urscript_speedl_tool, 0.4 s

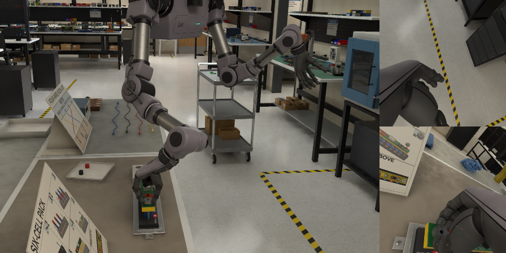R -116 567 1121, 0 100 -1, -96 0 27, 19, tips 14 29 124, 22 63 125, 5 64 125, -12 42 56, -28 39 51. L 564 284 1737, 65 58 -49, 3 -66 -75, 96, tips 15 12 123, 26 -105 124, 5 -106 125, -16 -106 122, -40 -102 103. Base. Camera 672, 1 29 96, 100 -2 0

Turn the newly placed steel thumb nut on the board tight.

speedl(in_tool([-0.001, 0.000, 0.000, 0.00, 0.00, 0.25]), a=5) # right
rq_move(243) # right
set_thumb([0.004, -0.006, 0.003]) # right
set_index([0.001, 0.003, 0.003]) # right
set_middle([0.000, 0.004, 0.002]) # right
set_ring([0.000, 0.003, -0.002]) # right
set_little([-0.001, 0.002, -0.003]) # right
speedl(in_tool([0.000, 0.000, 0.000, 0.00, 0.00, 0.00]), a=5) # left
rq_move(0) # left
set_thumb([0.000, 0.000, 0.000]) # left
set_index([0.000, 0.000, 0.000]) # left
set_middle([0.000, 0.000, 0.000]) # left
set_ring([0.000, 0.000, 0.000]) # left
set_little([0.000, 0.000, 0.000]) # left
set_base([0.000, 0.000, 0.000])
